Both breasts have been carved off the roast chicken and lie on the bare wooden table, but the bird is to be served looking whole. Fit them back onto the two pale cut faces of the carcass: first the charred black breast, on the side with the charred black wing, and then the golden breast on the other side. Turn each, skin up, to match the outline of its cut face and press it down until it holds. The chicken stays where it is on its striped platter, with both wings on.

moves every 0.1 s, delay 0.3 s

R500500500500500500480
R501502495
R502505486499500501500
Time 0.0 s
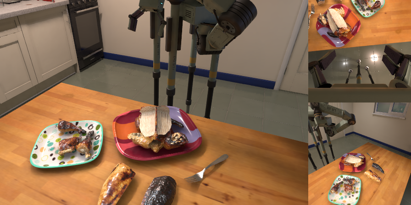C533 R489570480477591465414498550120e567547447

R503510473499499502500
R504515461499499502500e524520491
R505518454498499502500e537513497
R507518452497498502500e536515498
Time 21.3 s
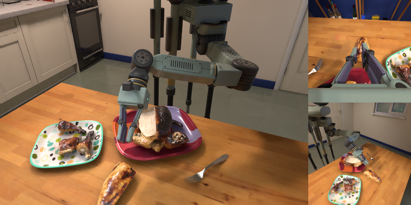C533 R476615374481560422404505527015e576594434

R496513482501508509540
R498509488501506506540
R499504493500504503540
R499501497500501501536
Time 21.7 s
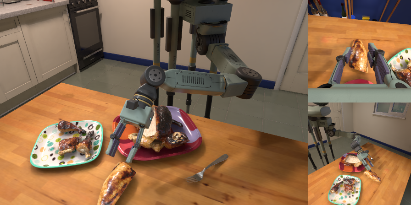C533 R474623363461558428409489541055e582605436

R500501500500500501500
hold
hold
hold
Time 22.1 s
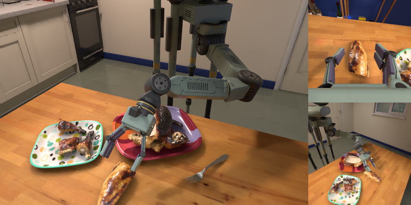C533 R473624362457557430411486544091e583607436

hold
hold
R498506498500500500492
R496514495
R494523491
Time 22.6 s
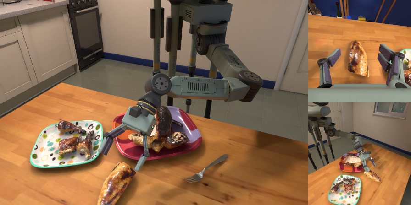C533 R473625362457557430411486544100e583607436

R493528489
R494525491
R495519493
R497512495
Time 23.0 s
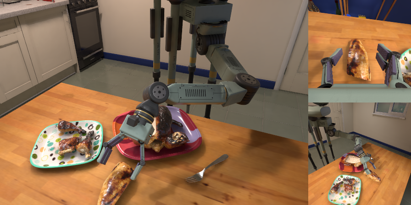C533 R471634358457557430411486544092e580612436

R499507498
R500503499
hold
hold
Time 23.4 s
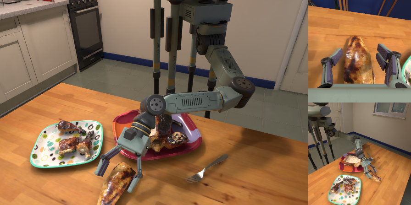C533 R469640356457557430411486544092e578614436

R500500500500500500460
R500500500500500500460
R500500500500500500460
R500500500500500500460
R500500500500500500460
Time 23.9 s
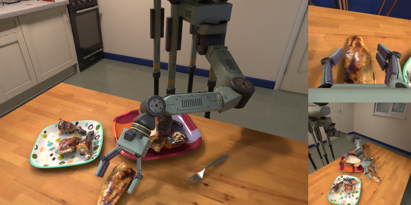C533 R469640356457557430411486544089e578615436

R500500500500500500460
R500500500500500500490
R500500500500500499490
R500500500500500499490
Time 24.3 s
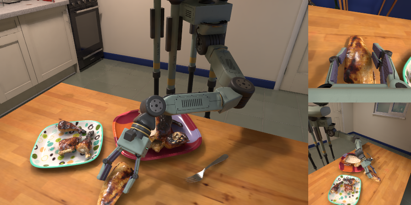C533 R469640356457557430411486544068e578615436

R500500500500500500490
R500500500500500500490
hold
hold
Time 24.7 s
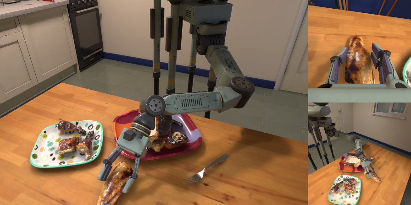C533 R469640356457557430411487544065e578614436

R500497501
R501492501500499500500
R501484502500498499500
R501477504500498498500
R502469508499497497500
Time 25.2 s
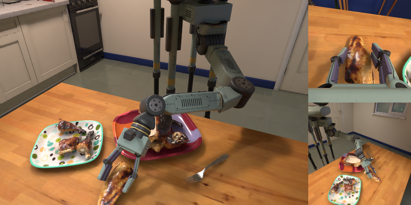C533 R470639356457557430411487543065e578614436

R504465513499496496500
R507464521498494494500
R510464530498492491500
R513471538498489489500e495468497
